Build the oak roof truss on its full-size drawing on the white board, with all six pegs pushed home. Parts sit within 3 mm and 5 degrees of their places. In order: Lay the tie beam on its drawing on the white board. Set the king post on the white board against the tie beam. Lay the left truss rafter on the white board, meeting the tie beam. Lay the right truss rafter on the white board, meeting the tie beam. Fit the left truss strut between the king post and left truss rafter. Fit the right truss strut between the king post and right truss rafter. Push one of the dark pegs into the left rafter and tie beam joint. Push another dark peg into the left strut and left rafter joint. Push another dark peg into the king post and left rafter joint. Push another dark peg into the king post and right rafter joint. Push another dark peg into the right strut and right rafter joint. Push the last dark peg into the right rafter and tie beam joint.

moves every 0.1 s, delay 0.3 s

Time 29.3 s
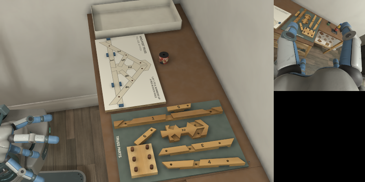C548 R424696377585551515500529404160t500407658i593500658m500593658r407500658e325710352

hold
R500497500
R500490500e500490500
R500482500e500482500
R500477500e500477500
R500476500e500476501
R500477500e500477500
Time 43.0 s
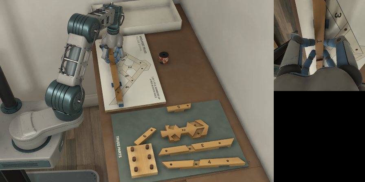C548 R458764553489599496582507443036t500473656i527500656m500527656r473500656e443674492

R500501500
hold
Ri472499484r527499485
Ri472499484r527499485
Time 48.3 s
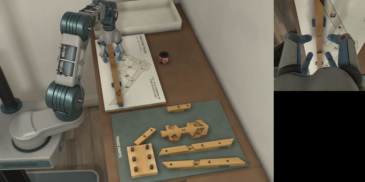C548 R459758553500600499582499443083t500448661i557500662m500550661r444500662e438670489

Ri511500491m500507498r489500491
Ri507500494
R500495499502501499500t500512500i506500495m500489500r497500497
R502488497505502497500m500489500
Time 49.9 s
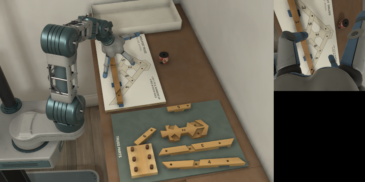C548 R475744532534587537572501430099t500443658i624500638m500561658r376500638e431655448

R533500458499509499500t500512500m500488500
R533500457498509499500t500512500m500487500
R533500457498509499500t500505500m500487500
R532500457498509499500t500506500m500489500
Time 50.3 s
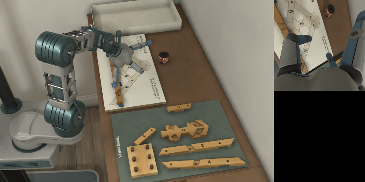C548 R489743515544583535563499422071t500458658i624500638m500547658r376500638e431654437

R532500457498509499500t500506498i499500501m500492497r501500501
R533501458499509498500t500503500i500500499m500496500r500500499
R533501458499509498500t500506498i499500501m500490497r501500501
R533501457498509499500t500499501i501500499m500502501r499500499
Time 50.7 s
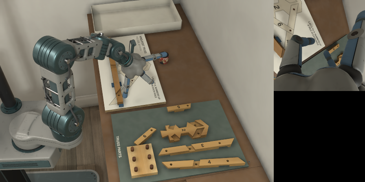C548 R502743496549583527552497415047t500468658i624500638m500533658r376500638e431654430

R532503459497508502500m500501501
R530504462496507508500e520506497
R528505466496507514500
R526506468496507516500
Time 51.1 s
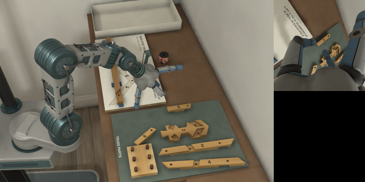C548 R516744478553583518540494409033t500473656i624500638m500526656r376500638e433654427

R524508472496506517500
R523510473496505517500
R523513473497506517500
R522518475498506517500
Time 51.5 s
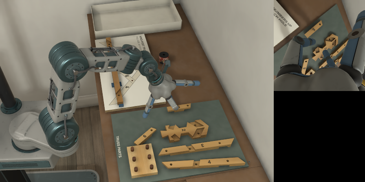C548 R527746464542590510533495406039t500471658i625500638m500529658r375500638e443657427

R518521480498505516500
R513522485498505514500
R507520492499504509500
R503517497500502505500
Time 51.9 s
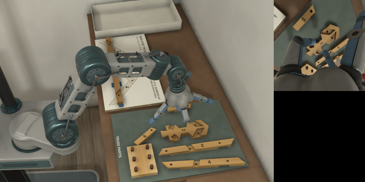C548 R537752451515599502525498403039t500471658i625500638m500529658r375500638e461665430

R501512499
R500507500
R500503501
R500501500
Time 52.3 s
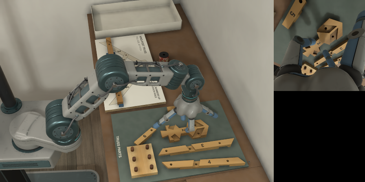C548 R540761446500600500520500402039t500471658i625500638m500529658r375500638e473674431

hold
hold
hold
R500505500499501500500
